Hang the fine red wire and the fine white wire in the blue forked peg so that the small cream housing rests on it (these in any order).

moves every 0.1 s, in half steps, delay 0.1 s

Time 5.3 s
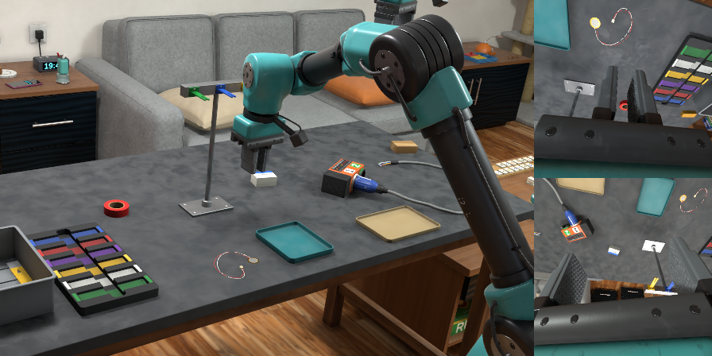C524 R579593653500600500444500417094 L512656603497600504421500438016

L494600535502512501500
L496602531502512501500
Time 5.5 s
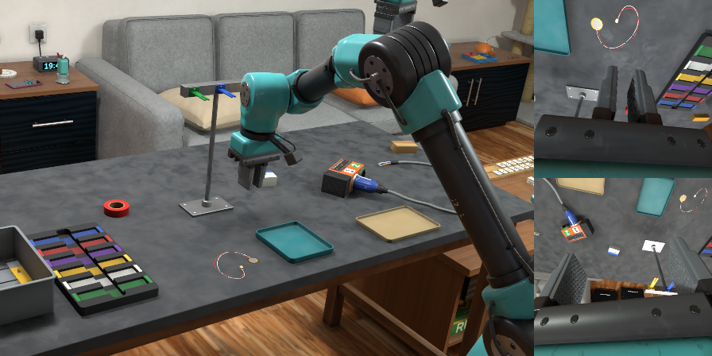C524 R579593653500600500444500417094 L511666607497600505419500442016

L496604527504512502500
L496604522504512502500
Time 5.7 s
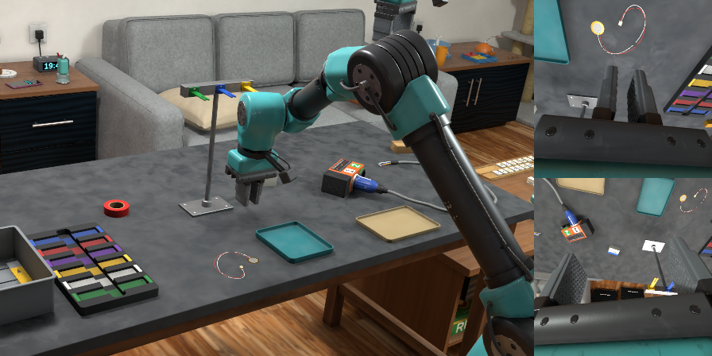C524 R579593653500600500444500417094 L511678610497600506416500445016

L498602517502510501500
L498596513502510501500
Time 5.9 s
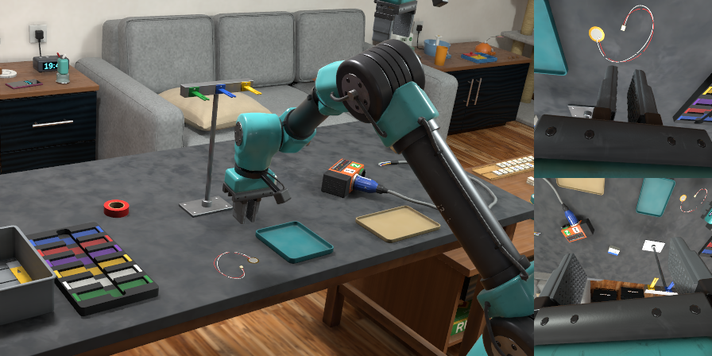C524 R579593653500600500444500417094 L510689613496600507414500449016

L498588508502508501500
L498572504502506501500
